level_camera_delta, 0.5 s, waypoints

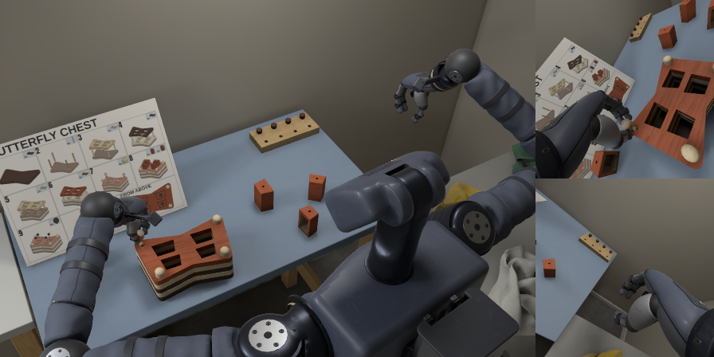R 359 895 1133, 0 100 0, -50 0 87, 32, tips 15 23 124, 23 70 126, 6 71 125, -10 40 66, -22 39 60. L -288 1030 851, -1 100 0, -17 0 -99, 12, tips 15 -33 124, 24 -60 125, 6 -60 125, -10 -42 56, -22 -42 51. Base. Camera 1147, 1 71 71, 100 -1 0

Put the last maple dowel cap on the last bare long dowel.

R500500500i500501500r500500500l500500499 L501514496501499499488t501491497i499506498m501503499r500500500l500500500 B500500500
